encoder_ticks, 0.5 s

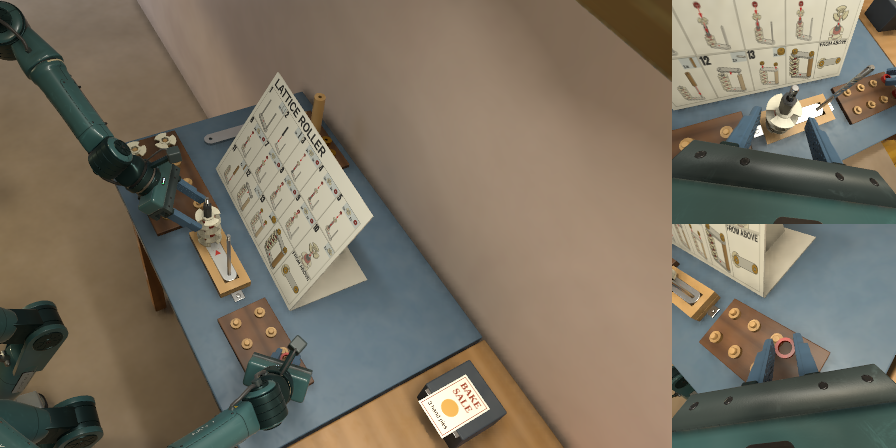R joints 88 66 -105 78 -50 40 -55, 585 -365 50, 50 50 -71, 70 -71 0, 27. L joints 109 20 -117 103 -124 43 75, 549 -21 121, 61 -36 -70, -50 -86 0, 62. Torso joints 317. Base. Camera 310 -730 1131, 39 45 -81, 85 -50 13
3050,2799,852,2931,1481,2501,1422,27,3286,2275,717,3219,633,2537,2902,62,317,0,0,2048

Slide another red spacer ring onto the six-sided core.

3233,2772,767,3106,1291,2473,1763,0,3319,2444,679,3386,568,2538,2909,62,318,0,0,2048
